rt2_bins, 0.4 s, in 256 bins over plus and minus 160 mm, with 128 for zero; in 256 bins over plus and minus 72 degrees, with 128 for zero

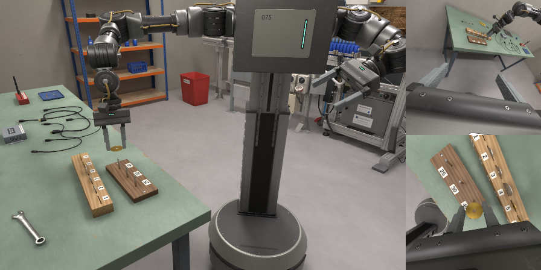R 476 -538 952, 24 11 -97, 42 -91 0, 39. L 436 103 1143, 17 -85 -50, -90 -34 27, 110. Camera 1251 -149 1375, -90 -12 -42, -13 99 0

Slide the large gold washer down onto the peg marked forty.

0 135 132 115 128 128 128 179 128 128 128 128 128 128 0
